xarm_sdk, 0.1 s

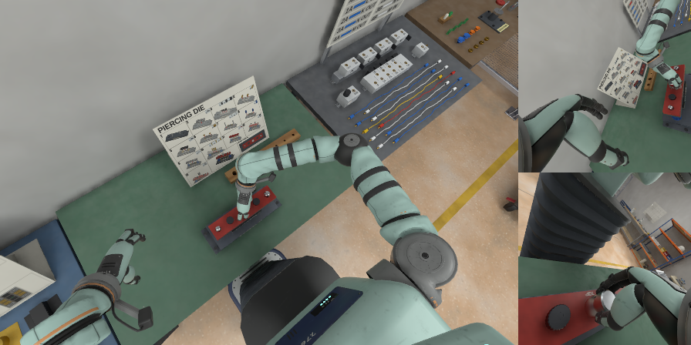R 381 -58 1000, 0 0 -100, -64 77 0, 22, tips 3 23 103, 22 55 105, 5 59 106. L 380 224 1291, 0 0 -100, -87 50 0, 66, tips 12 0 104, 20 -79 105, 5 -79 105. Base. Camera 244 64 1844, 24 -27 -93, -60 -80 8
right.set_servo_cartesian([380.5, -58.5, 1000.0, -179.9, 0.0, -139.9])
right.set_gripper_position(228)
right.move_thumb(3.1, 22.8, 102.8)
right.move_index(21.7, 54.7, 104.7)
right.move_middle(5.1, 59.4, 105.6)
left.set_servo_cartesian([379.8, 224.5, 1290.6, 179.9, 0.1, -119.9])
left.set_gripper_position(695)
left.move_thumb(12.5, 0.0, 104.1)
left.move_index(19.9, -78.5, 105.5)
left.move_middle(5.4, -78.5, 105.3)
base.move(0.0, 0.0, 0.0)

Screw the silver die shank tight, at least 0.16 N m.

right.set_servo_cartesian([381.9, -59.0, 1000.7, -179.9, 0.0, -148.9])
right.set_gripper_position(64)
right.move_thumb(20.1, 51.5, 92.0)
right.move_index(18.1, 41.8, 100.1)
right.move_middle(4.7, 41.2, 97.6)
left.set_servo_cartesian([380.4, 224.7, 1290.1, 179.9, 0.1, -119.9])
left.set_gripper_position(692)
left.move_thumb(12.4, 0.3, 104.1)
left.move_index(19.9, -78.8, 105.4)
left.move_middle(5.4, -79.1, 105.3)
